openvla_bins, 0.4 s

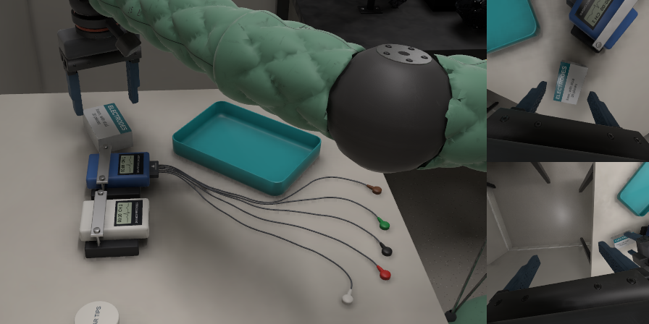R -158 -406 1122, -3 79 61, 25 59 -76, 110. L -214 -97 1034, -3 80 61, -89 25 -37, 78. Camera 626, 3 -79 -61

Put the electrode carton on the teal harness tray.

128 128 128 128 128 128 255 126 149 142 129 127 129 180
